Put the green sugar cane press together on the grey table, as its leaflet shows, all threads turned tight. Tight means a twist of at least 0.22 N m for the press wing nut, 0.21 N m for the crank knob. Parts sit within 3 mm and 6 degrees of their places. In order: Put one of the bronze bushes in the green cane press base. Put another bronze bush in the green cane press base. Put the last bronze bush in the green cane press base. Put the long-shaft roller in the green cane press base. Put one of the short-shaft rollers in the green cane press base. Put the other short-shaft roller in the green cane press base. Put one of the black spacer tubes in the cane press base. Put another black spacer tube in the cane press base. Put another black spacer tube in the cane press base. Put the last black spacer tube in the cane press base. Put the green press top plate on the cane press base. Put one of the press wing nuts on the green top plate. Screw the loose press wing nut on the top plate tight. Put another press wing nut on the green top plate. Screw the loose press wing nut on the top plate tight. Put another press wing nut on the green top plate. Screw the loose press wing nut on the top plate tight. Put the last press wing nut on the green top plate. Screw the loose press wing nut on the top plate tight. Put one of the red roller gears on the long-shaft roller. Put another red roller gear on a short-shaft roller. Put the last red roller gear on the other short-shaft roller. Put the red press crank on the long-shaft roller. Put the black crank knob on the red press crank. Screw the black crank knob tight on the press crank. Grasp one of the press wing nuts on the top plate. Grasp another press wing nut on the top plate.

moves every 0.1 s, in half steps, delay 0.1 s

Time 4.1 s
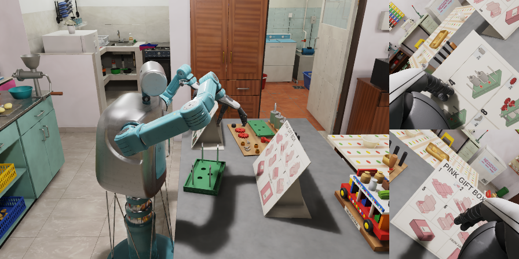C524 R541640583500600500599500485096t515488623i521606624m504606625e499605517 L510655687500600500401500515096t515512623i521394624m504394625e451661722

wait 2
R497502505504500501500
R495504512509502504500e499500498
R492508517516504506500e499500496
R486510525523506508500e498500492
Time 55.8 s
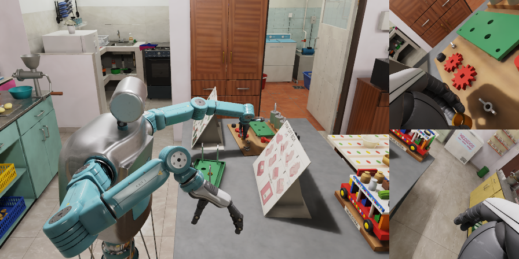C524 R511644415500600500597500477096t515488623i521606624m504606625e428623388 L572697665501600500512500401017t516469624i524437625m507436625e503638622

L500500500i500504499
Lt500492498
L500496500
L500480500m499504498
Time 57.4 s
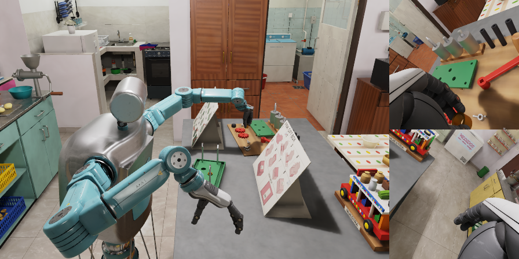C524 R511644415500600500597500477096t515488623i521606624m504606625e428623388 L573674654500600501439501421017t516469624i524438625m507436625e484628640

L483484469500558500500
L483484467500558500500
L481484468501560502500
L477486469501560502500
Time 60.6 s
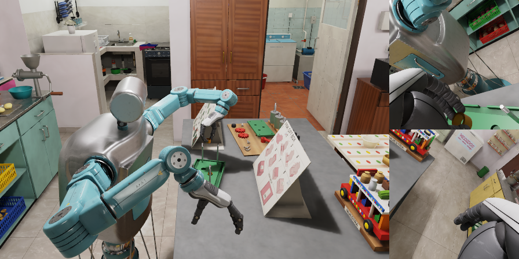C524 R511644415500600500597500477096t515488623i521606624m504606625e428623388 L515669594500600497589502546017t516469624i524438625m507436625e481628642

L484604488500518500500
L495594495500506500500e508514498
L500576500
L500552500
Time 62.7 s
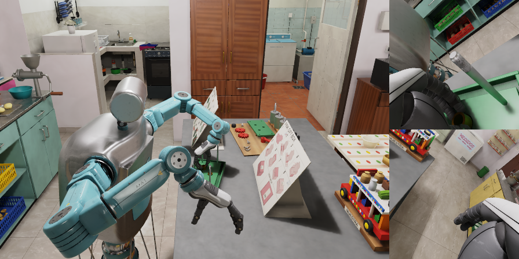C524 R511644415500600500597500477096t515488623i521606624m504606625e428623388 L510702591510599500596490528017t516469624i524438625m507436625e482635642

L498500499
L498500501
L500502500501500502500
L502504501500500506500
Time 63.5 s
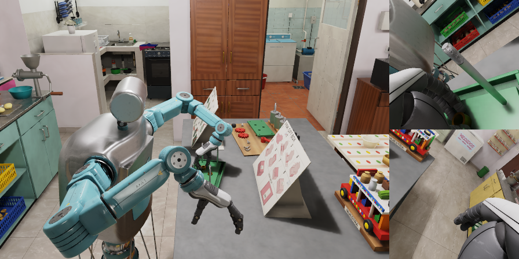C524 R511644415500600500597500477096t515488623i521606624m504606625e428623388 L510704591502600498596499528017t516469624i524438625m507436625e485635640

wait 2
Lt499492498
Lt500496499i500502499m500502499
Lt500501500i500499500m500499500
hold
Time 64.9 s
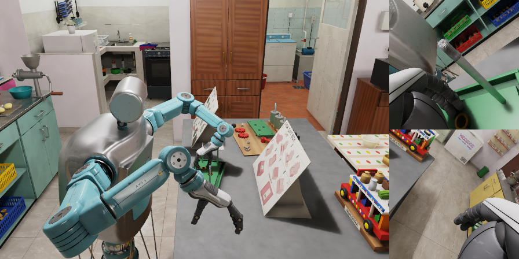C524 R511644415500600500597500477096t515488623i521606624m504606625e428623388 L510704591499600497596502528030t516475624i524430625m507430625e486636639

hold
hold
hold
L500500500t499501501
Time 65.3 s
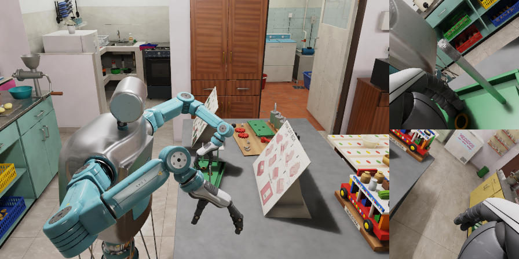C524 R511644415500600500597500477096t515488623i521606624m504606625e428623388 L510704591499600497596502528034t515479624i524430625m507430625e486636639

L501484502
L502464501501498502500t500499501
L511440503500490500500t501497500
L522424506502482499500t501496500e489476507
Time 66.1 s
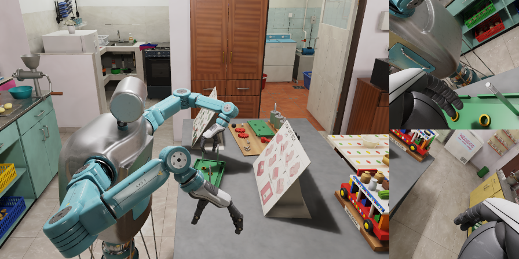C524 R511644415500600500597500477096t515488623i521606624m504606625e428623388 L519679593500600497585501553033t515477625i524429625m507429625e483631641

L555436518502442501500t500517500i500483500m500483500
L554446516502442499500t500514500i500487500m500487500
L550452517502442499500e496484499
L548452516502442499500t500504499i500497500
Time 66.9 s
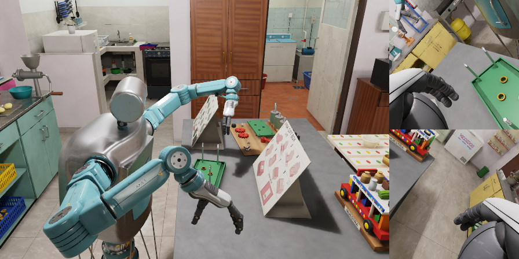C524 R511644415500600500597500477096t515488623i521606624m504606625e428623388 L540654601501600499514501599072t515497624i524410626m507410626e482625641

L534452511502442499500
L532452512500442500500e492486502
L528452513500442500500e488484503
L526450511500442500500e488480501
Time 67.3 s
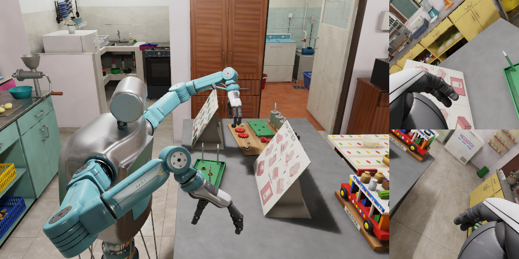C524 R511644415500600500597500477096t515488623i521606624m504606625e428623388 L548644603501600500470500595072t515497624i524410626m507410626e480623641

L523450508500442500500e492484500
L521452509502442499500e494486500
L519452507500442500500e495480497
L515450508500442500500e498482494
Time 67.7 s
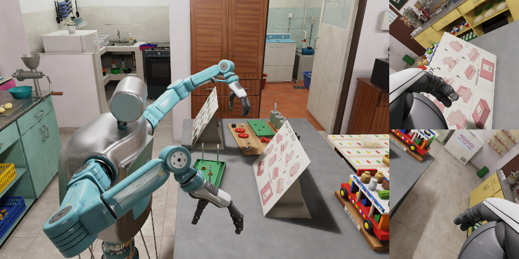C524 R511644415500600500597500477096t515488623i521606624m504606625e428622388 L553633606500600501433500574072t515497624i524410626m507410626e478619641

L513450509500442500500e504486493
L510450508500442500500e508482490
L506452507500444500500e509478487
L505454503500446500500
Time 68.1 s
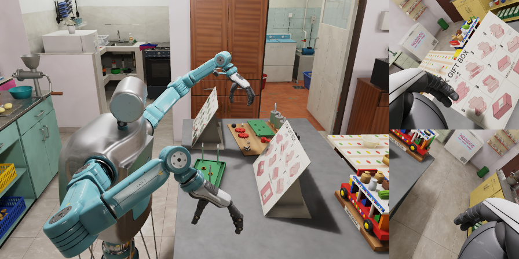C524 R511644415500600500597500477096t515488623i521606624m504606625e428623388 L555622607500600500408500538072t515497624i524410626m507410626e479615640

L503460503500452500500
L501468504500462500500
L501480502500474500500
L500488500500484500500
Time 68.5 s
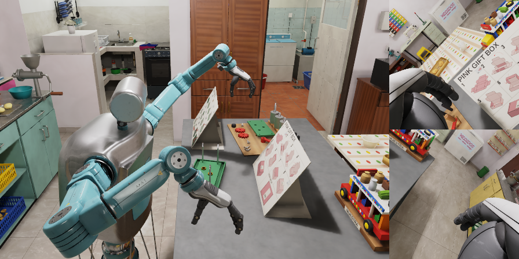C524 R511644415500600500597500477096t515488623i521606624m504606625e428623388 L555614608500600500400500507072t515497624i524410626m507410626e480610637

L500494500
hold
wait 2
B498502499
B496505497
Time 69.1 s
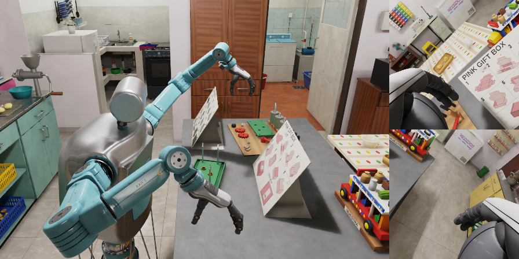C524 R511644415500600500597500477096t515488623i521606624m504606625e428623388 L556613608500600500400500502072t515497624i524410626m507410626e481608636

B493509494
B490514491
B487518489
B484521487
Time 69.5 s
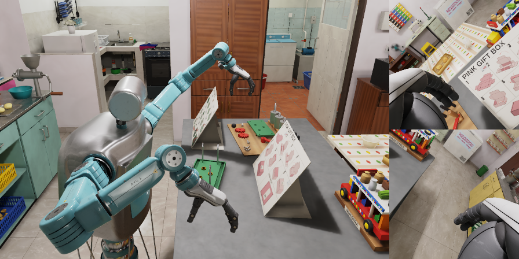C524 R508644418500600500597500476096t515488623i521606624m504606625e424623392 L555613610500600500400500504072t515497624i524410626m507410626e481609639

B482524485
B479527483
B477531480
B475535478
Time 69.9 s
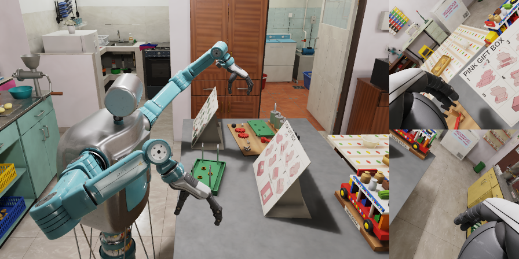C524 R497644425500600500596500471096t515488623i521606624m504606625e412623403 L554613615500600500400500509072t515497624i524410626m507410626e480608648

B472538477
B470540475
B469543473
B467546471
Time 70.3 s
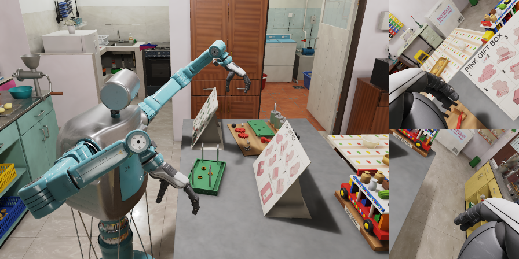C524 R482644439500600500593500464096t515488623i521606624m504606625e395623423 L552613624500600500401500516072t515497624i524410626m507410626e481608661

B465548470
B463550469
B462552468
B461554466
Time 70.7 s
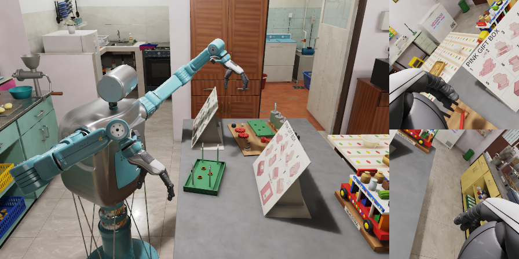C524 R464644457500600500590500456096t515488623i521606624m504606625e376623449 L551613635500600500403500525072t515497624i524410626m507410626e484608679

B460555465
B459557465
B459558464
B458558464
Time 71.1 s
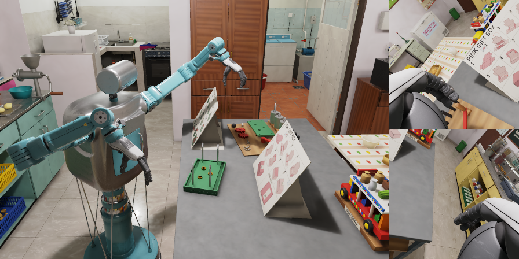C524 R445644480500600500584500446096t515488623i521606624m504606625e357623482 L551613647500600500406500535072t515497624i524410626m507410626e489608698

B458558464
B458559463
B457559463
B457559464
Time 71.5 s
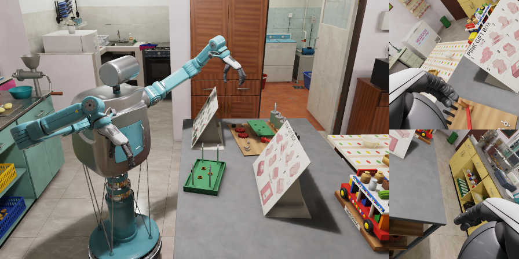C524 R428644507500600500578500437096t515488623i521606624m504606625e341623518 L552613661500600500411500546072t515497624i524410626m507410626e497608718

B458558464
B459557464
B460556465
B461554466
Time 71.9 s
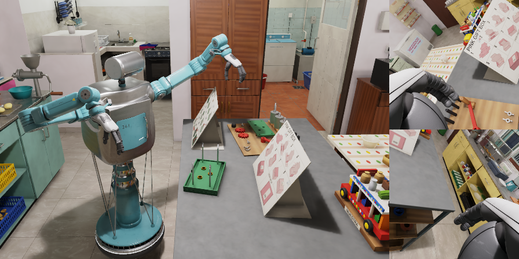C524 R414644535500600500570500429096t515488623i521606624m504606625e329623556 L555613674500600500417500556072t515497624i524410626m507410626e506608737

B462553467
B463551469
B465549470
B466546471
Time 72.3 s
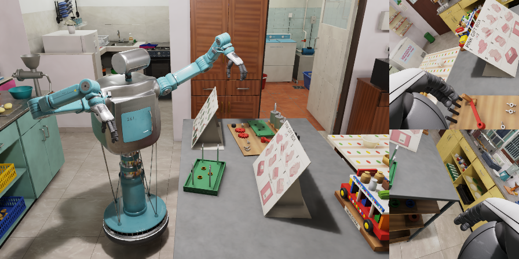C524 R404644562500600500562500422096t515488623i521606624m504606625e322623592 L559613686500600500423500564072t515497624i524410626m507410626e517608753

B468544472
B470541474
B472538476
B473535478
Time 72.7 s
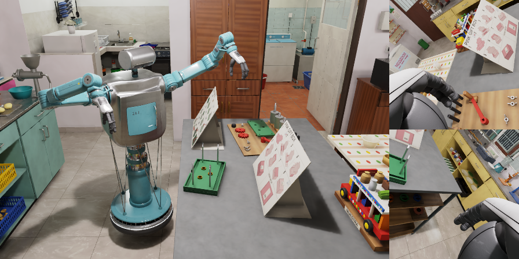C524 R398644585500600500555500417096t515488623i521606624m504606625e319623622 L563613695500600500429500570072t515497624i524410626m507410626e528608766

B476532480
B479529482
B481525484
B483522486
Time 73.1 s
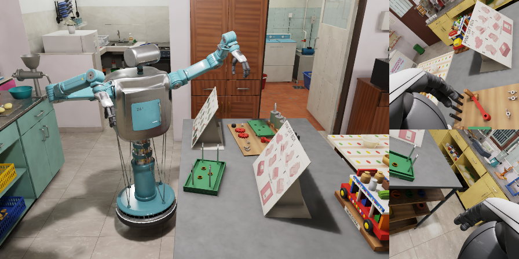C524 R395643603500600500550500413096t515488623i521606624m504606625e318623645 L567613702500600500434500575072t515497624i524410626m507410626e536608775

B486518489
B489514491
B492510493
B495507496
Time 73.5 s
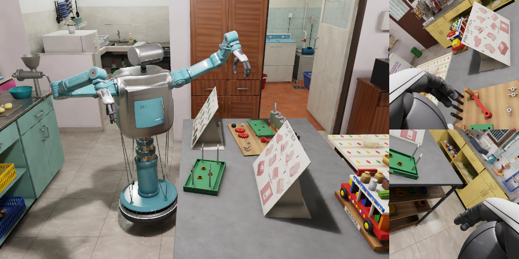C524 R394643613500600500547500411096t515488623i521606624m504606625e319623658 L569613705500600500436500577072t515497624i524410626m507410626e541609780

hold
hold
hold
hold
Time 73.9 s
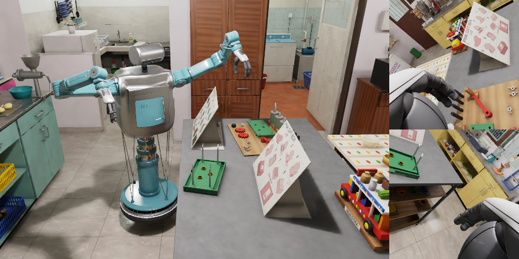C524 R394644615500600500546500411096t515488623i521606624m504606625e319623660 L570613706500600500437500578072t515497624i524410626m507410626e542609781

hold
L512512507500498500500
L527526513500494500500
L541542522500492500500
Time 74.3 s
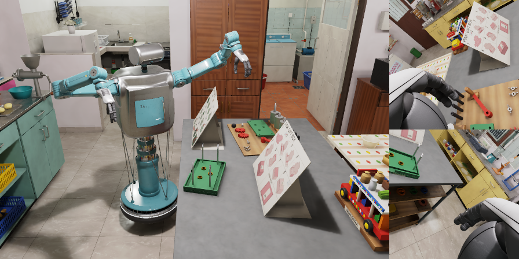C524 R394644615500600500546500411096t515488623i521606624m504606625e319623660 L570614706500600500436500577072t515497624i524410626m507410626e542609781

L554554529500490500500
L565566534500486500500
L573574540500484500500
L578578541500484500500
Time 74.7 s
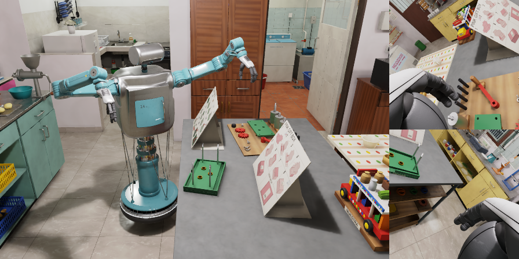C524 R394644615500600500546500411096t515488623i521606624m504606625e319623660 L581625712500600500431499572072t515497624i524410626m507410626e544617786

L578578541500484500500
L578578541499484498500
L578578541499484498500
L576578541500484500500
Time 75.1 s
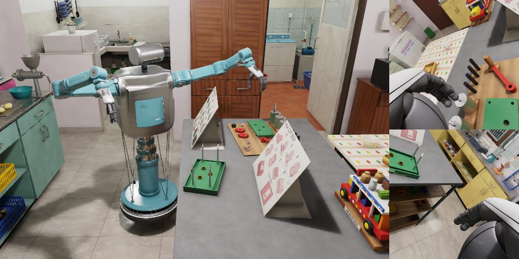C524 R394644615500600500546500411096t515488623i521606624m504606625e319623660 L598642721500600500422500563072t515497624i524410626m507410626e545626791

L578576541500484500500
L578576541499484498500
L578578541499484498500e502506491
L576576541499484498500e503502482
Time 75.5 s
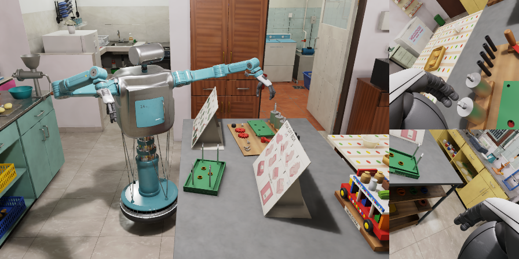C524 R394644615500600500546500411096t515488623i521606624m504606625e319623660 L615659730499600500415499553072t515497624i524410626m507410626e546630792

L573570538499484498500e508500469
L562562531500486500500
L548548522499490498500
L533532516499492498500
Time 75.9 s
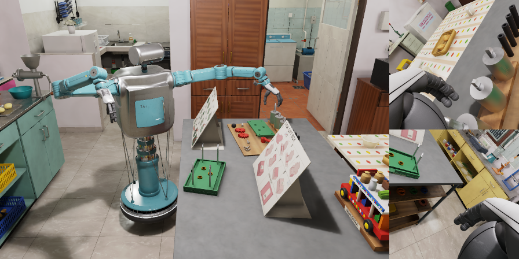C524 R394644615500600500546500411096t515488623i521606624m504606625e319623660 L630675739499600500410499543072t515497624i524410626m507410626e547631786

L522520511
L511510503
hold
hold
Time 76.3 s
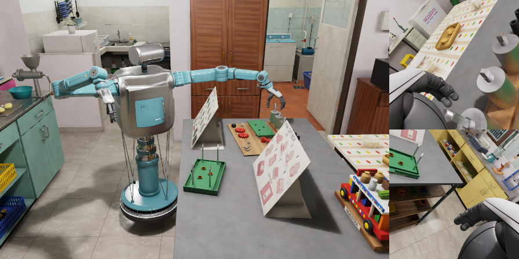C524 R394644615500600500546500411096t515488623i521606624m504606625e319623660 L636680741500600500408500540072t515497624i524410626m507410626e548632780

hold
L500518500500498500500
L501534498
L501538498
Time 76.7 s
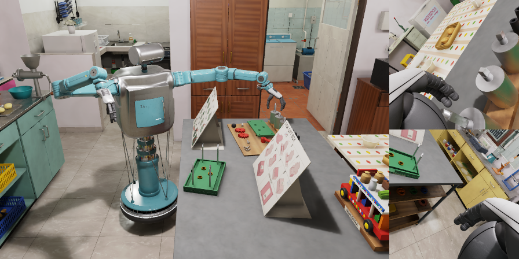C524 R394644615500600500546500411096t515488623i521606624m504606625e319623660 L636682741500600500408500539072t515497624i524410626m507410626e548632780

L499532498
L500524500
L500516500
L500510500
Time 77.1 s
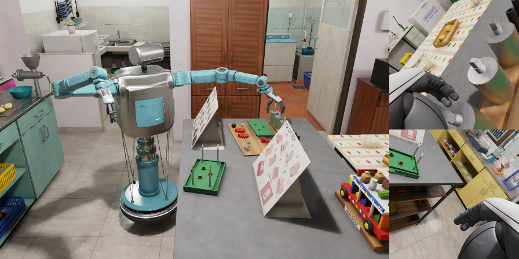C524 R394644615500600500546500411096t515488623i521606624m504606625e319623660 L636689741500600500408500539072t515497624i524410626m507410626e548635780

hold
hold
Lt500496500i500502500m500503500
Lt500494500i500504500m500505500
Lt500494500i500504500
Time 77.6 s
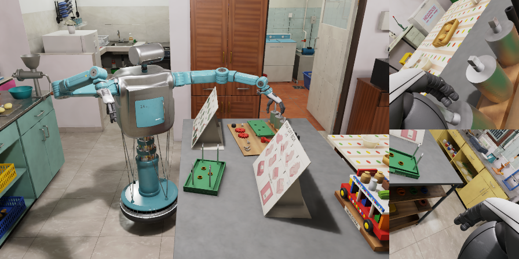C524 R394644615500600500546500411096t515488623i521606624m504606625e319623660 L636689741500600500408500539069t515495624i524411626m507411626e548635780

Lt500494500i500504500m500505500
Lt500495500i500504500m500505500
Lt500495500i500504500m500505500
Lt500496500i500505500m500505500
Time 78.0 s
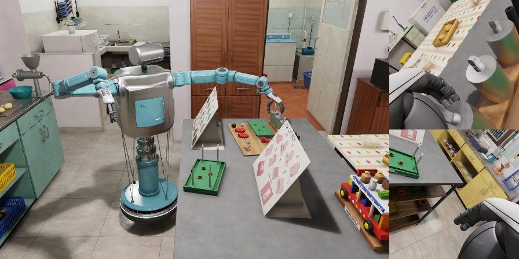C524 R394644615500600500546500411096t515488623i521606624m504606625e319623660 L636689741500600500408500539057t515489624i524416626m507418626e548635780

Lt500496500i500505500m500505500
Lt500501500i500505500m500501500
L500502500i500505500
Lt500495500i500502500m500503499
Lt501481498i499507499m499510498
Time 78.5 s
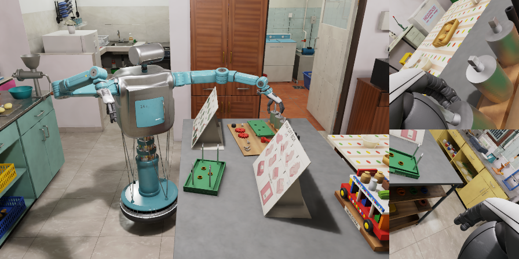C524 R394644615500600500546500411096t515488623i521606624m504606625e319623660 L636690741500600500408500539052t515488624i524421626m507420626e548635780

L500500500t502470494i499513498m499515496
Lt503467492i499516497m499516495
Lt503466491i499518496m500517495
L500494500m500517495
L500488500t502467491
L500478500
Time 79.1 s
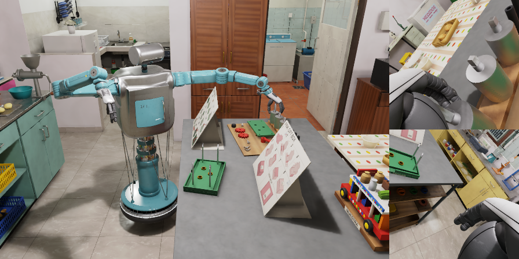C524 R394644615500600500546500411096t515488623i521606624m504606625e319623660 L636689741500600500408500539048t515485624i525423625m506422625e548635780

L500466500
L499458498
L498452499
L499458498
